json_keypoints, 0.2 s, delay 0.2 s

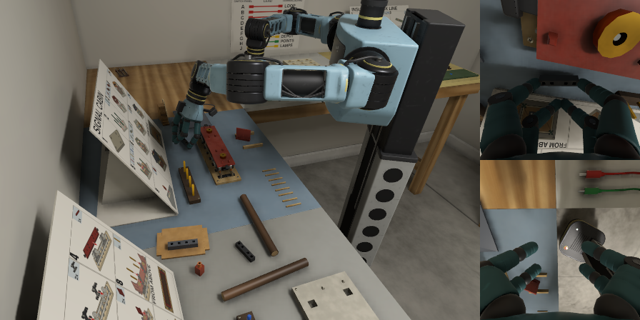R 364 -178 100, 0 0 -100, -89 -46 0, 57, tips 19 -37 119, 19 36 119, -19 36 119, -19 -36 119. L 564 100 32, 31 26 -91, -64 77 0, 52, tips 18 32 131, 19 -36 131, -19 -4 131, -19 8 131. Base. Camera 282 959 588, 8 -81 -58, -99 -13 4
{"right": {"points": [363.9, -178.1, 219.8, 398.1, -160.6, 99.9, 330.1, -195.8, 99.8], "thumb": [18.6, -36.7, 118.9], "index": [18.6, 36.2, 119.1], "middle": [-18.6, 36.2, 119.2], "ring": [-18.6, -36.2, 118.9]}, "left": {"points": [526.8, 68.8, 142.0, 541.4, 127.5, 32.3, 587.1, 72.4, 32.3], "thumb": [18.4, 32.2, 131.1], "index": [18.6, -35.7, 130.9], "middle": [-18.6, -4.1, 131.0], "ring": [-18.6, 7.7, 130.9]}, "base": [0.0, 0.0, 0.000]}

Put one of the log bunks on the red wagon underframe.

{"right": {"points": [363.7, -178.0, 219.9, 397.9, -160.6, 99.9, 329.9, -195.9, 99.9], "thumb": [18.6, -36.2, 118.8], "index": [18.6, 36.7, 118.8], "middle": [-18.6, 36.6, 118.7], "ring": [-18.6, -36.5, 118.7]}, "left": {"points": [516.8, 52.9, 206.6, 500.4, 107.6, 97.3, 555.6, 95.2, 97.5], "thumb": [18.4, 24.2, 129.9], "index": [18.6, -23.7, 129.9], "middle": [-18.6, 7.9, 125.9], "ring": [-18.6, -3.3, 125.9]}, "base": [0.2, 0.0, 0.000]}
